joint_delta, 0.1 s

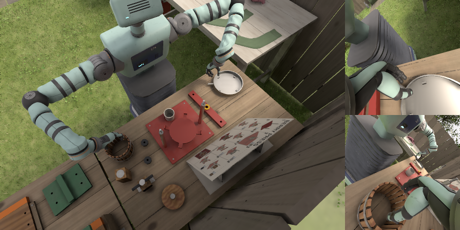R joints 18 101 -7 105 164 -94 -55, 391 -376 137, 0 0 -100, -11 99 0, 64, tips 13 1 104, 18 78 105, 4 78 105. L joints 64 98 -59 136 131 -90 -68, 335 308 64, 33 21 -92, 77 50 39, 25, tips 13 -21 105, 18 -58 105, 4 -58 105. Torso joints 174. Base. Camera 789 -261 966, -38 21 -90, 57 82 -5

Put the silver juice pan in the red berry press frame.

R501500500500500500501501t500500500i500500500m500500499 L473481489494453523495499t500500500i500500500 B500500500
